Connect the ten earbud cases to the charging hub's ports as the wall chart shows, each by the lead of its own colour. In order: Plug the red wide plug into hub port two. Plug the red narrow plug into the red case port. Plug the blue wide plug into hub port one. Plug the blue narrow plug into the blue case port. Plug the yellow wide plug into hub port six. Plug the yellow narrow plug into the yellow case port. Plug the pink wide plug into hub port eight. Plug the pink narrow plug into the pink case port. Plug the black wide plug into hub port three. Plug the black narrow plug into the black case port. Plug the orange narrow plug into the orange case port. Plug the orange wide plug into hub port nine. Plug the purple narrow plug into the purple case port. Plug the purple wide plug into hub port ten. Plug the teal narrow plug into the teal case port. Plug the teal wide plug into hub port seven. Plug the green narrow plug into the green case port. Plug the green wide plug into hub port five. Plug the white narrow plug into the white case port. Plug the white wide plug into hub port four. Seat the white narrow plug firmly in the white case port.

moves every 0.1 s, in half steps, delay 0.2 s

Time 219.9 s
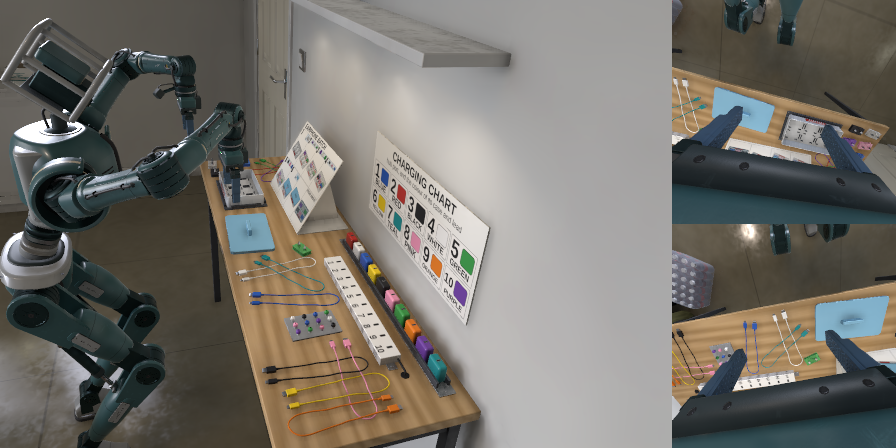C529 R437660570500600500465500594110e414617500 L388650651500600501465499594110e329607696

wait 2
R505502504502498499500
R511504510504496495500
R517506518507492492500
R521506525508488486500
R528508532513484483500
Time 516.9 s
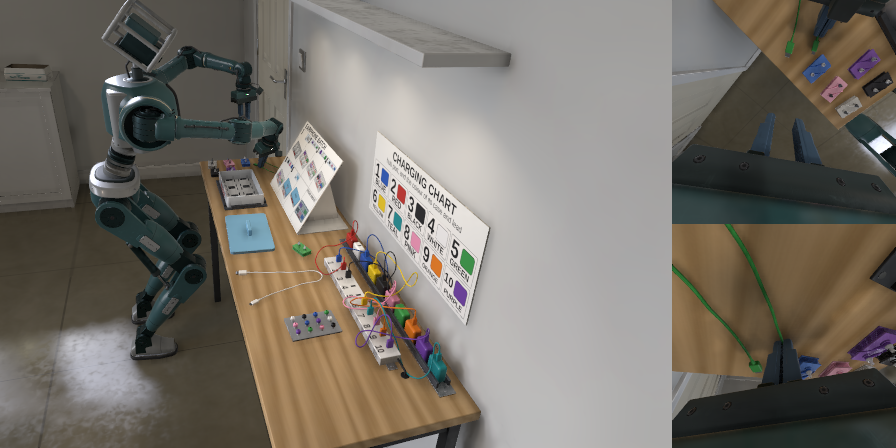C529 R431727775471593524437500422002e423659693 L409686808500600500435500424026e343630843

hold
hold
hold
hold
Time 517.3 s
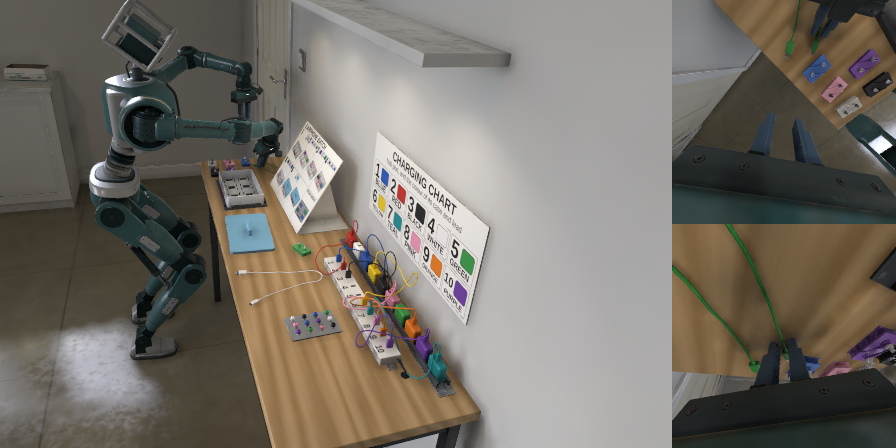C529 R431727775471593524437500422020e423659693 L409686808500600500435500424026e343630843

hold
R483462522511498515500
R468432540520498526500
R474444534516498519500
R489478513507500508500
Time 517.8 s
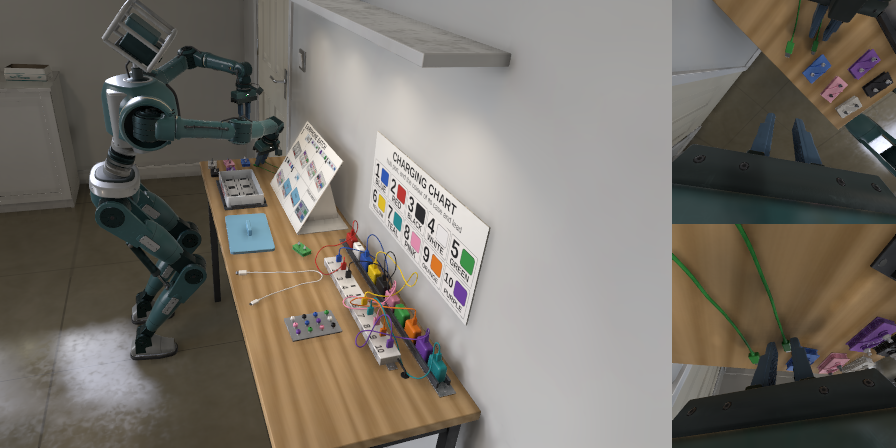C529 R428720779462588530438500422020e423659694 L409686808500600500435500424026e343630843

hold
hold
hold
hold
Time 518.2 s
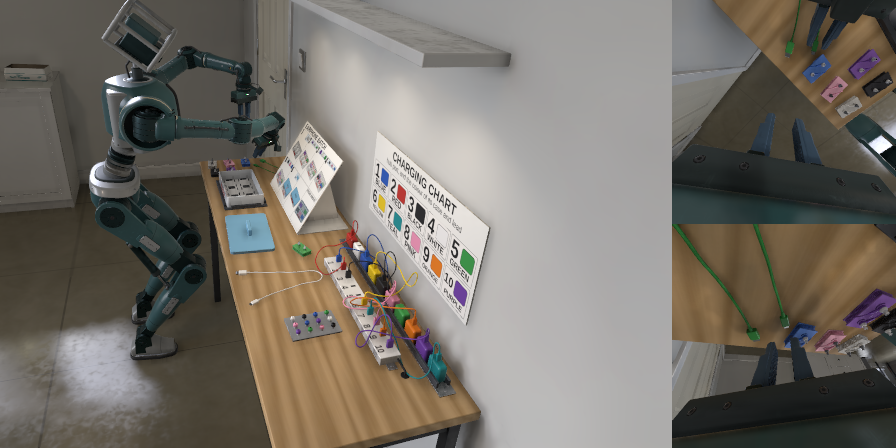C529 R427717781460585533438500422020e423659694 L409686808500600500435500424026e343630843

R498502501
hold
R498502501
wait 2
R500512496510498513500
R499522491520498526500
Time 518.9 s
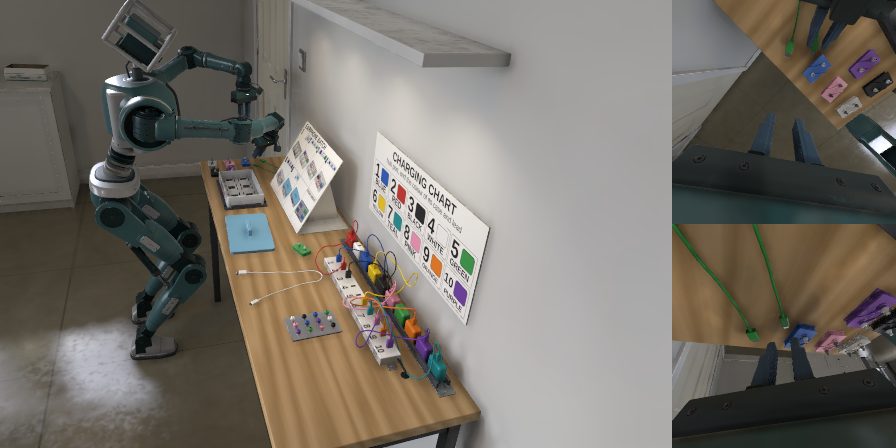C529 R427718781460586532438500422020e422659694 L409686808500600500435500424026e343630843

R501530490522498529500
R500528493519498524500
R498528497511500515500
R499524498506500506500
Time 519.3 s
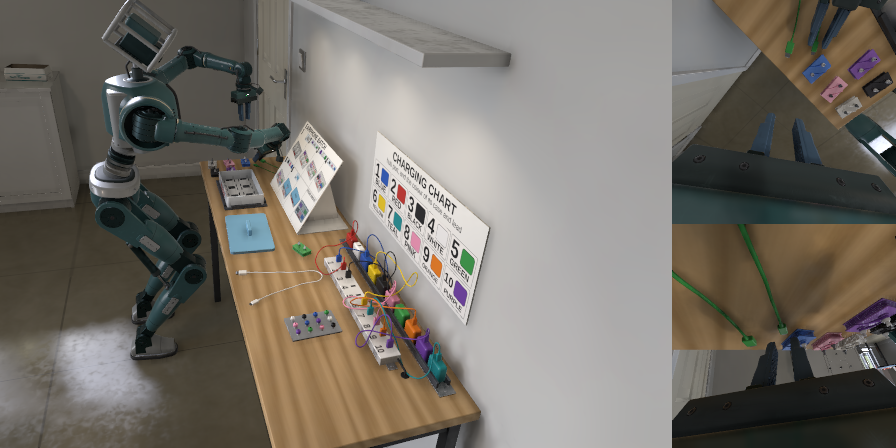C529 R427723779445572542439500421020e421669692 L409686808500600500435500424026e343630843

R498520501
R500516500
R500510500
hold
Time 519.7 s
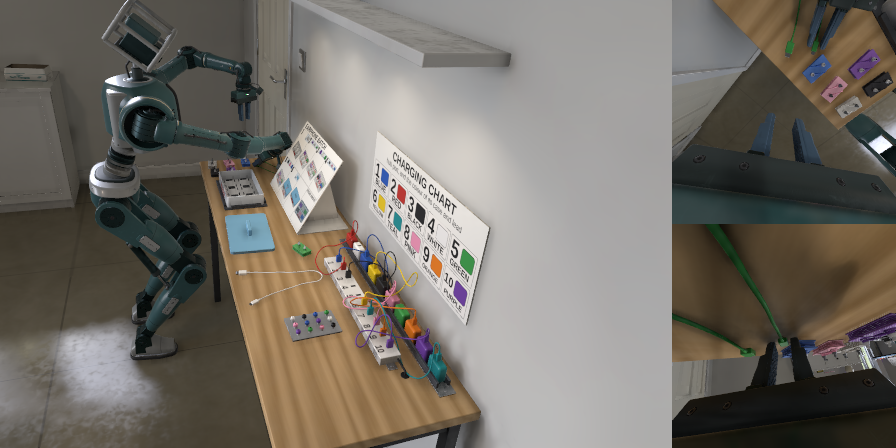C529 R426727779443569544439500421020e420672692 L409686808500600500435500424026e343630843

hold
R500504500498500501481
R500502500
hold
R499502498499500498500
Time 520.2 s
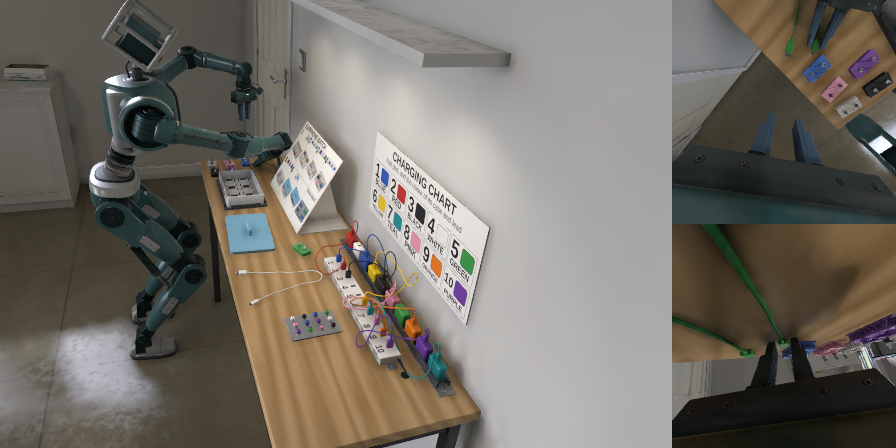C529 R427727780443569544439500421012e420672693 L409686808500600500435500424026e343630843

hold
hold
hold
hold
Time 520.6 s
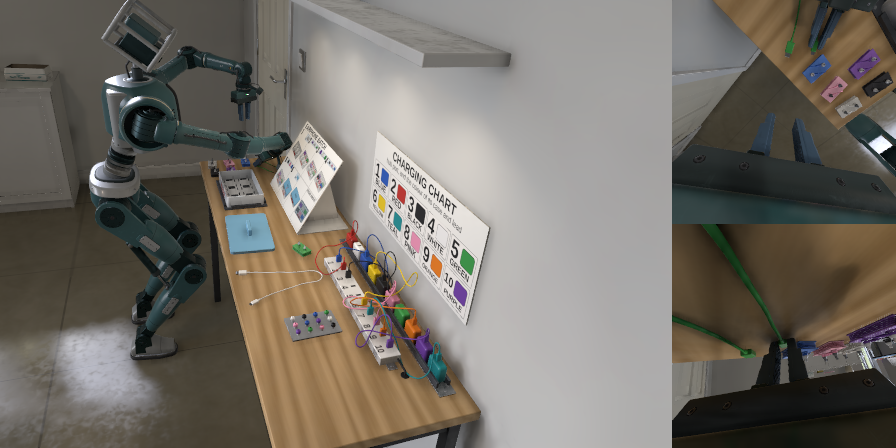C529 R426727779443569544439500421011e420672692 L409686808500600500435500424026e343630843

R500470496499504498500 L524516486503502505500e536488482
R498438492499512498500 L547532470509502511500e576490463
R495424480496524498500 L558544461517504518500e604498444
R488434468495536496500 L557548462520506523500e611504428
R480444458494542494500e529442395 L558552464524506525500
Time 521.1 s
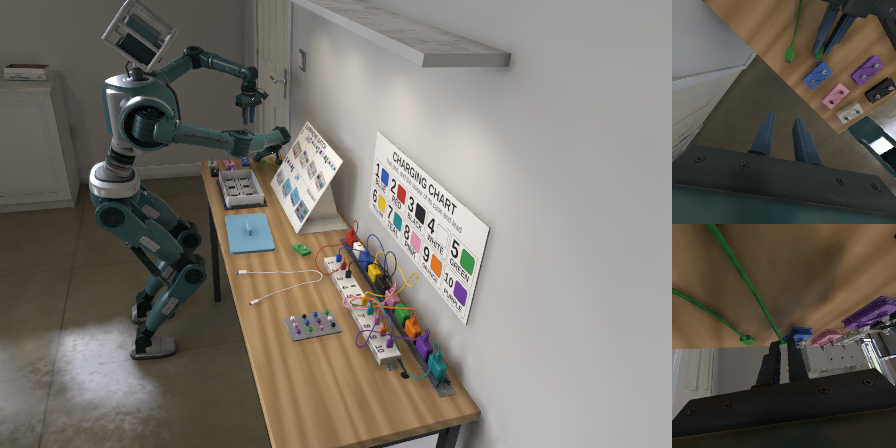C529 R426717777448571548432500427011e425667683 L417692803493600506433500425026e356629837

R472474440493546495500e518440388 L556564465529508530500
R465508421491550496500e507444389 L553580467534508534500
R462530418495544499500e499454408 L541586471529508530500
R465536428496532500500 L526580480521506520500
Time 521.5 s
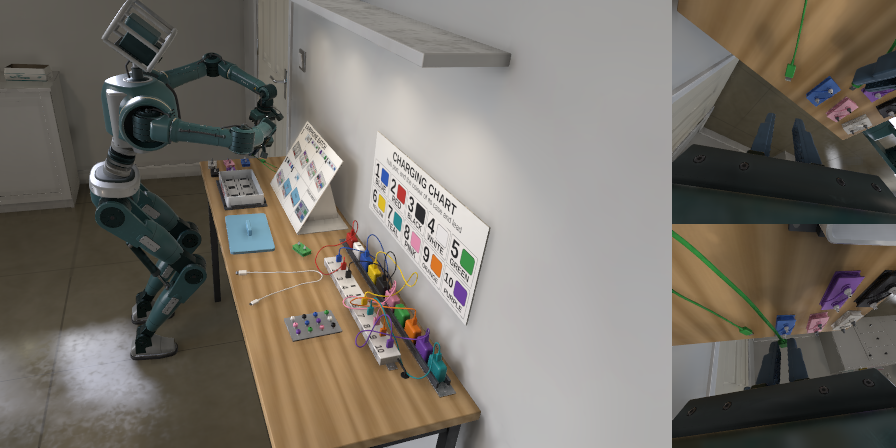C529 R421712765470576558411501454011e429655660 L428705796472592527430499429026e380634815

R477528456497516502500 L511558496512504509500
R489514481498506501500 L504532500
hold
hold
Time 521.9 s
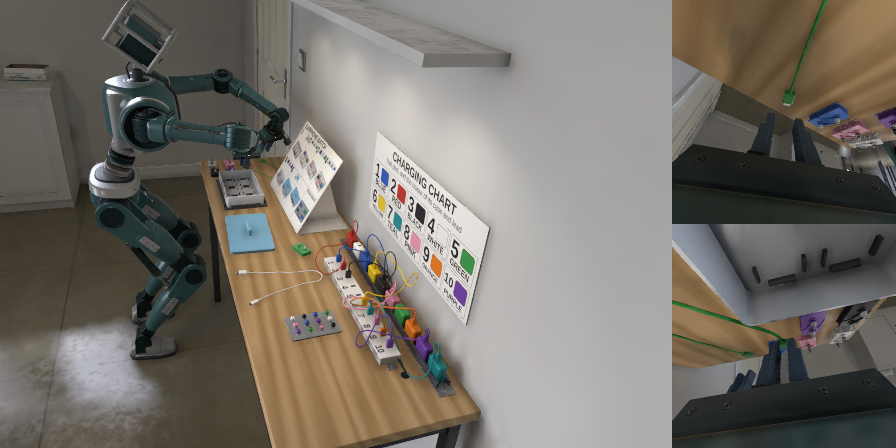C529 R416717755479576561405500468011e428650651 L432717793464586537428500431026e388644803

hold
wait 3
L503500501
hold
hold
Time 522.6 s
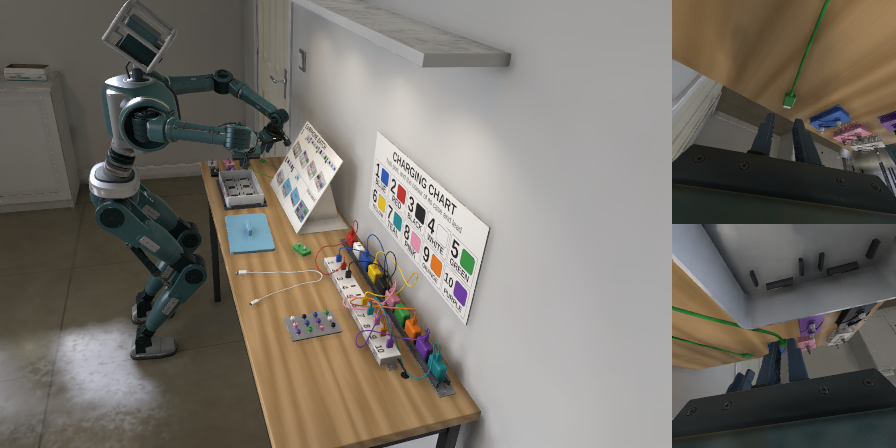C529 R416717755479577561405500468011e428650651 L432717793465586537428500431026e388644803

hold
L497514499513498514500
L495526499526496524500
L494534494528496528500
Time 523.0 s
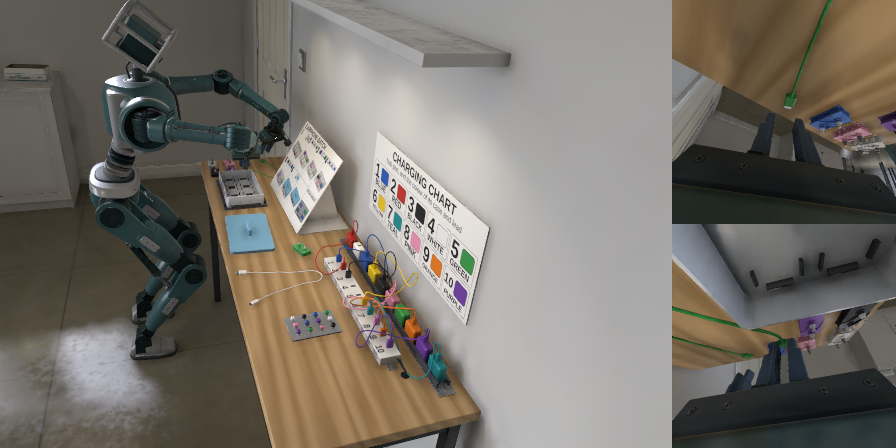C529 R416717755479577561405500468011e428650651 L432717793464586537428500431026e389646801

L496530498521498520500
L497526499513500511500
L499522498507500505500
L499520498
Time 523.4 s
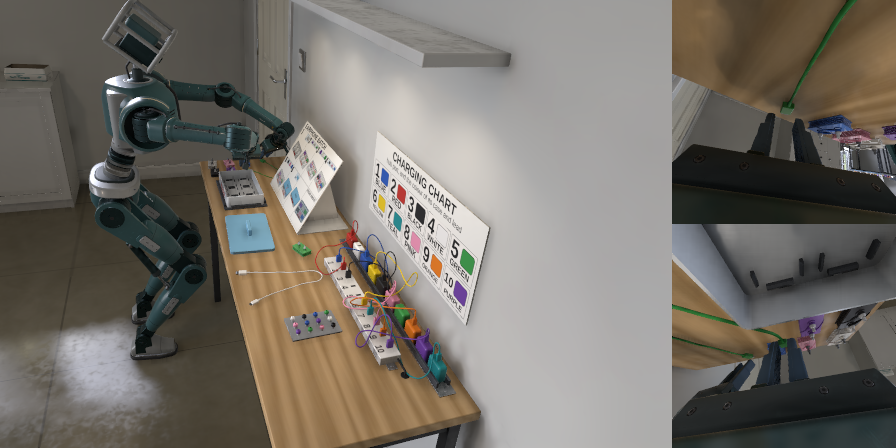C529 R416717755479577561405500468011e428650651 L431724793450571550430500429026e393657786

L500518500
hold
hold
L500506500500500500497
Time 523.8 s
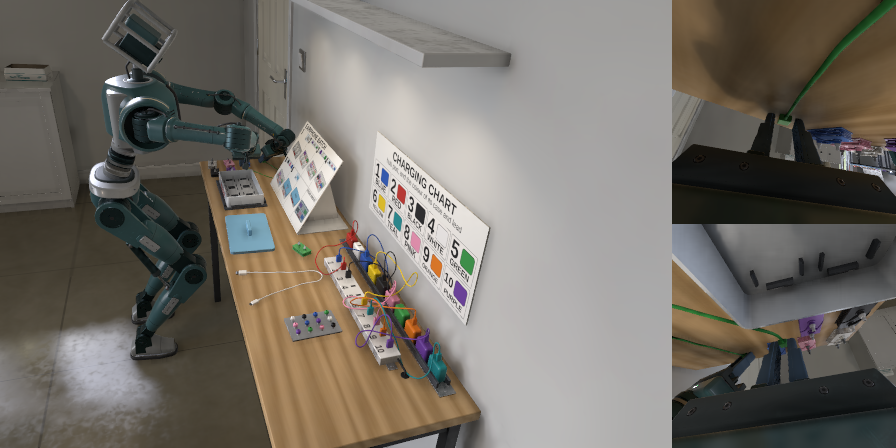C529 R416717755479577561405500468011e428650651 L431727793448569551430500429026e393661783

hold
L501506502
hold
hold
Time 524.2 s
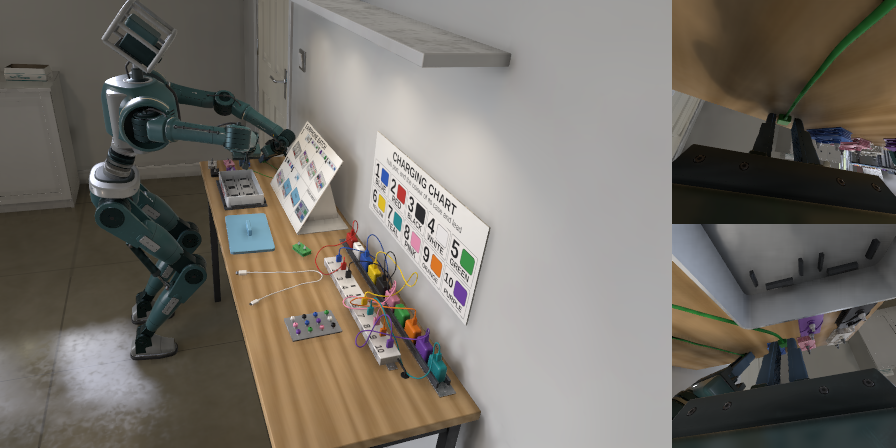C529 R416717755479577561405500468011e428650651 L431727792448568551430500429023e393661783

L501504502499500498477
L501502502
hold
hold
hold
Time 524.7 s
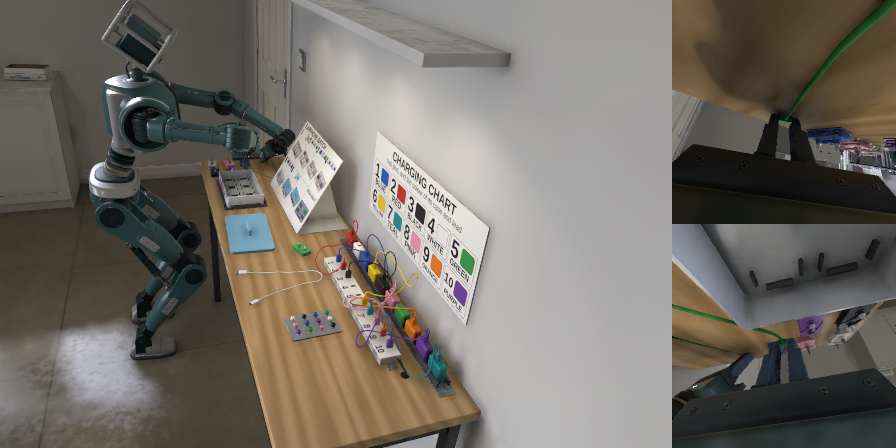C529 R416717755479577561405500468011e428650651 L431727792448569551430500429016e393661783

R496468505 L502468503
R489432509 L504432507499502498500
R482398513499498498500 L507396512489508490500
R478380513497494499500 L508380518480516482500
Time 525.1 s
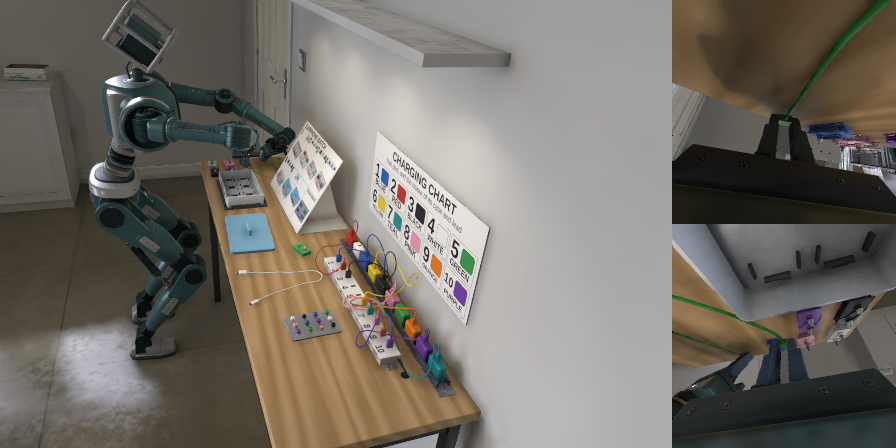C529 R415711756479577561405500468011e428646651 L432721793449569551429500429016e393655786

R477372511492482498500 L513370527470522476500
R475370508485468495500 L515370530463526473500
R474374503481454491500 L518374531461528472500
R474376499477444488500 L516376528456530472500
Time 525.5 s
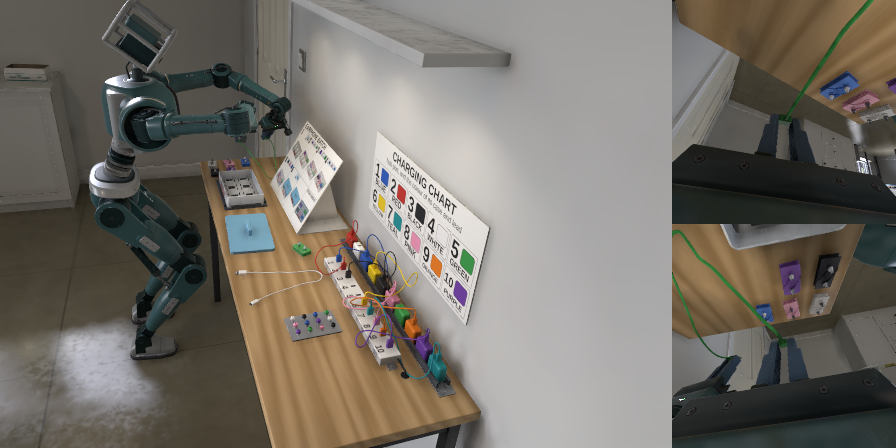C529 R410685758474580554410500457011e427634654 L434695798469585542420500441016e385632806

R475392489478438485500 L507386505450532474500e431450573
R478412478477436481500 L498402476448534475500e435464563
R483440463480436477500 L483450443458528480500
R490466450481436476500 L474500427470518488500
